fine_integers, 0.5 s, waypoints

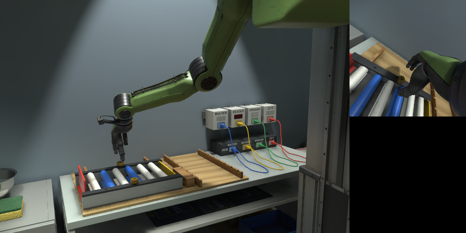R 379 -572 109, -6 -3 -100, 12 -99 2, 70, tips 15 4 125, 24 90 125, 6 90 125, -10 40 66. Base. Camera 439 504 437, -24 -95 -18, -97 25 -3
37934,-57245,10906,31131,1818,-883,7045,1539,414,12454,2372,8957,12507,635,8961,12535,-994,4022,6585,0,0,0

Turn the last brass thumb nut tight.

34813,-53204,18995,29494,5072,-2447,7107,1530,380,12412,2369,9000,12503,603,8961,12546,-1046,4077,6567,8,0,-5
